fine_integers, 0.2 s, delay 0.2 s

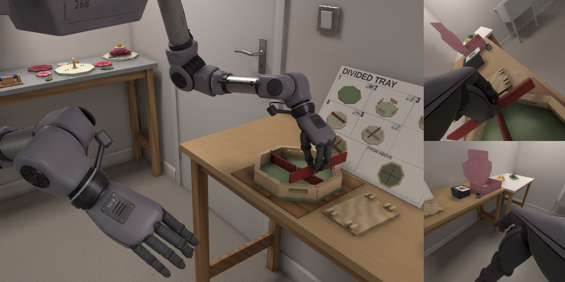R 379 -203 181, 0 51 -86, 100 0 -1, 96, tips 15 -12 123, 26 105 124, 5 106 125, -16 106 122, -40 102 103. L 450 319 86, 4 -1 -100, -93 37 -5, 1, tips 15 -40 124, 21 -56 125, 5 -56 125, -12 -42 56, -27 -39 52. Base. Camera 754 -594 610, -51 74 -43, 83 56 -1
37917,-20331,18053,-19228,-19194,-5163,9600,1501,-1207,12306,2592,10546,12443,500,10636,12531,-1610,10621,12173,-3973,10204,10318,45027,31857,8632,-17445,25762,-541,84,1456,-4002,12419,2119,-5575,12538,500,-5598,12527,-1168,-4198,5638,-2750,-3906,5175,0,0,0

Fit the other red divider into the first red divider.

37918,-20304,18047,-19248,-19203,-5164,9600,1499,-1201,12307,2591,10539,12445,500,10631,12533,-1610,10615,12175,-3972,10200,10320,38097,34275,8237,-17681,25504,-697,0,1667,-5783,11775,2021,-4601,12153,500,-4846,12185,-1167,-4290,5544,-2748,-3998,5082,-5,0,0
